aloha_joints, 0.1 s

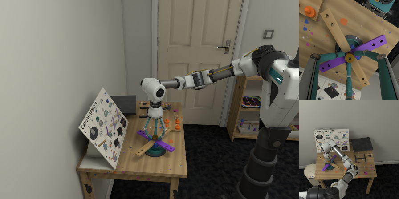R joints 51 30 -50 86 -126 103 133, 551 -116 92, 0 0 -100, 5 100 0, 33, tips 0 -21 199, 21 12 199, -20 11 199. Torso joints 437. Base. Camera 506 871 900, 7 -86 -50, -100 -7 0
[0.898, 0.515, -0.872, 1.500, -2.195, 1.794, 2.327, 0.19, 0.000, -0.021, 0.199, 0.021, 0.012, 0.199, -0.020, 0.011, 0.199, 0.437, 0.000, 0.000, 0.000]

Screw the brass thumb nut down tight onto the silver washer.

[0.947, 0.538, -0.951, 1.486, -2.135, 1.748, 1.749, 0.22, 0.000, -0.024, 0.199, 0.022, 0.013, 0.199, -0.022, 0.013, 0.199, 0.438, 0.000, 0.000, 0.000]
